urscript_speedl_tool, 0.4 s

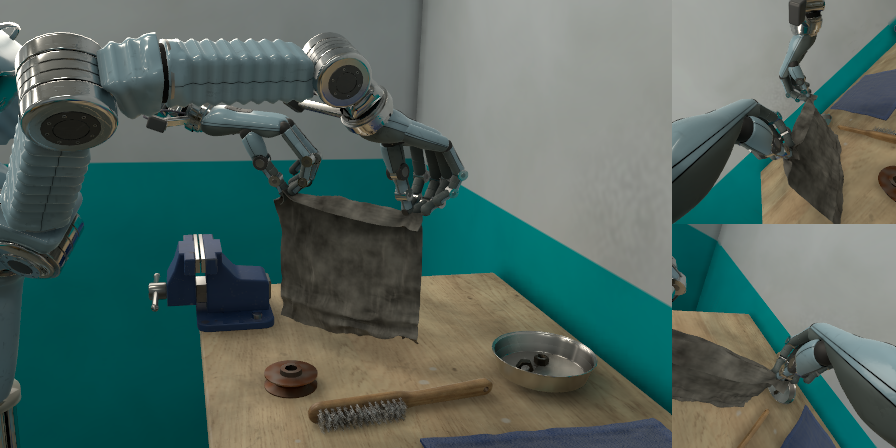R 109 236 941, 0 100 0, 75 0 66, 0, tips 16 83 125, 24 91 128, 7 92 128, -11 90 122, -28 93 107. L -63 236 1039, 25 97 -1, -97 25 5, 0, tips 15 -80 126, 24 -93 127, 6 -92 126, -11 -90 123, -28 -93 107. Camera 500, 1 27 96, 100 -3 0

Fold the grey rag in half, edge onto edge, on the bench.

speedl(in_tool([0.000, 0.000, 0.000, 0.00, 0.00, 0.00]), a=5) # right
rq_move(255) # right
set_thumb([0.000, 0.000, 0.000]) # right
set_index([0.000, 0.000, 0.000]) # right
set_middle([0.000, 0.000, 0.000]) # right
set_ring([0.000, 0.000, 0.000]) # right
set_little([0.000, 0.000, 0.000]) # right
speedl(in_tool([0.000, 0.000, 0.000, 0.00, 0.00, 0.00]), a=5) # left
rq_move(255) # left
set_thumb([0.000, 0.000, 0.000]) # left
set_index([0.000, 0.000, 0.000]) # left
set_middle([0.000, 0.000, 0.000]) # left
set_ring([0.000, 0.000, 0.000]) # left
set_little([0.000, 0.000, 0.000]) # left
